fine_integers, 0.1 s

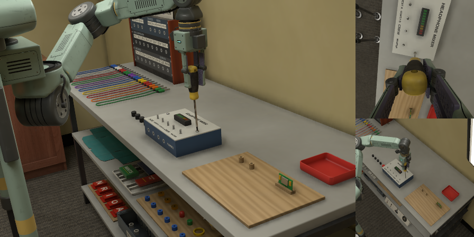R 651 -72 223, -1 0 -100, 99 15 -1, 30. Base. Camera -8 -1182 576, 44 83 -34, 86 -50 -8
65074,-7194,22344,-20475,-23732,32,3036,0,0,0

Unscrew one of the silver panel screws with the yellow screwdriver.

65189,-7149,22594,-21867,-22571,39,1882,-1,3,0
